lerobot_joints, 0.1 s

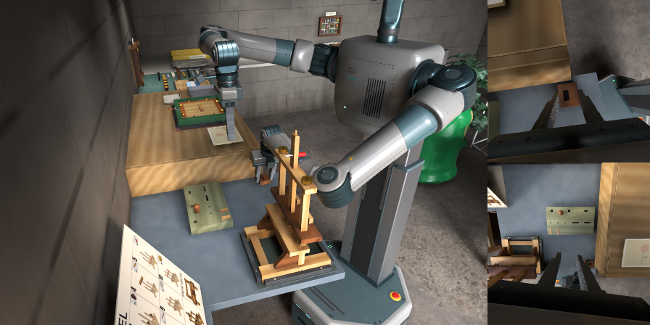R joints 105 44 -94 116 -77 92 -80, 531 -209 300, -1 0 -100, -49 -87 0, 38. L joints 60 -7 -93 99 -118 73 -6, 343 -267 19, -13 -35 -93, -93 36 0, 47. Torso joints 789. Base. Camera 1054 622 759, -49 -71 -50, -81 58 -3
{"right_j1.pos": 104.7, "right_j2.pos": 44.2, "right_j3.pos": -93.7, "right_j4.pos": 115.5, "right_j5.pos": -77.3, "right_j6.pos": 91.5, "right_j7.pos": -79.6, "right_grip.pos": 30, "left_j1.pos": 59.6, "left_j2.pos": -6.6, "left_j3.pos": -93.3, "left_j4.pos": 98.6, "left_j5.pos": -117.5, "left_j6.pos": 73.0, "left_j7.pos": -6.4, "left_grip.pos": 37, "t1.pos": 789.0, "forward.pos": 0.0, "left.pos": 0.0, "turn_left.pos": 0.0}

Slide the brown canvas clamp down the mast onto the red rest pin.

{"right_j1.pos": 99.0, "right_j2.pos": 42.8, "right_j3.pos": -95.8, "right_j4.pos": 109.6, "right_j5.pos": -83.9, "right_j6.pos": 88.1, "right_j7.pos": -86.8, "right_grip.pos": 30, "left_j1.pos": 59.5, "left_j2.pos": -6.7, "left_j3.pos": -93.4, "left_j4.pos": 98.4, "left_j5.pos": -117.5, "left_j6.pos": 73.0, "left_j7.pos": -6.5, "left_grip.pos": 29, "t1.pos": 788.5, "forward.pos": -0.1, "left.pos": -0.1, "turn_left.pos": 0.0}
